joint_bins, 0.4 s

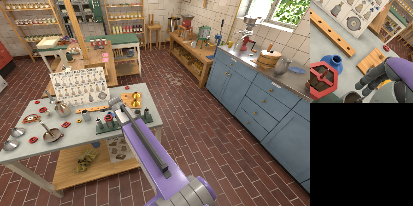R joints 2 88 87 -13 -53 22, 726 -46 121, 0 0 -100, 94 -33 0, 40, tips 15 19 122, 24 74 123, 6 73 123, -8 31 78, -18 32 70. Torso joints 686. Base. Camera 25 123 833, 61 -43 -67, -57 -82 0

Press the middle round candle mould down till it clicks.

128 128 128 128 128 128 62 128 133 128 128 123 128 128 125 128 128 128 128 128 128 128 128 128 128 128
